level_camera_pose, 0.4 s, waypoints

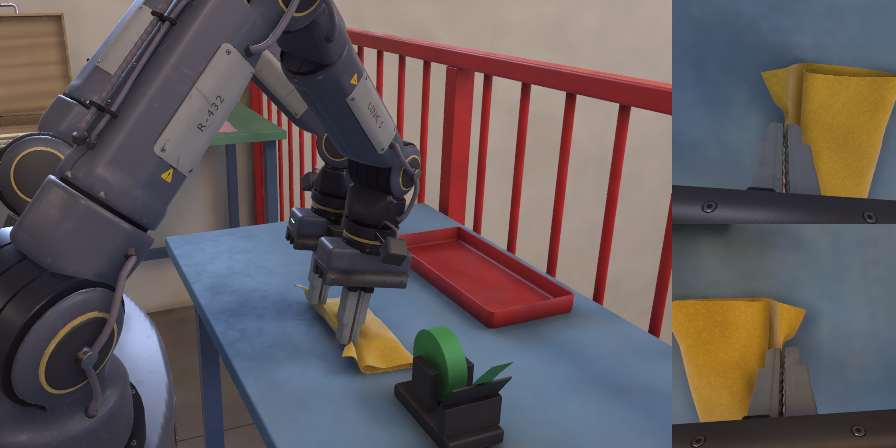R 16 436 804, -19 98 -6, -92 -20 -34, 2. L -25 434 916, -18 98 -7, 92 19 34, 2. Base. Camera 474, 0 34 94, 100 0 0
R504609451481598494408480466002 L494609479482598493592519534002 B500500500

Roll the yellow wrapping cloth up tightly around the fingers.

R510607453455588484418452469000 L500607481454587483582549530000 B501501500
